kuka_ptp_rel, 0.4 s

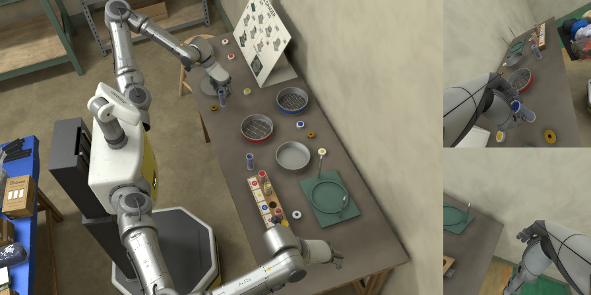R joints 75 93 -59 90 -87 66 -163, 621 -450 304, 0 0 -100, 100 0 0, 104, tips 9 -10 133, 25 112 135, 7 113 135, -11 113 131. L joints 70 119 -88 140 102 -29 -15, 413 418 129, 0 1 -100, -73 68 0, 20, tips 16 -33 134, 26 -69 135, 6 -70 135, -11 -46 60. Torso joints 650. Base. Camera 428 -920 1597, -2 58 -81, 99 -10 -10

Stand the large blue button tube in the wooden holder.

R: PTP_REL {A1 0.00, A2 0.12, A3 0.03, A4 0.11, A5 0.05, A6 -0.01, A7 0.02}
L: PTP_REL {A1 1.40, A2 -13.50, A3 7.39, A4 -0.52, A5 -18.93, A6 -6.53, A7 30.55}
L: GRIP(5.6)
L: SET_thumb({thumb_x 0.0, thumb_y -2.1, thumb_z -0.5})
L: SET_index({index_x -0.3, index_y 2.2, index_z -0.7})
L: SET_middle({middle_x 0.2, middle_y 1.1, middle_z -0.1})
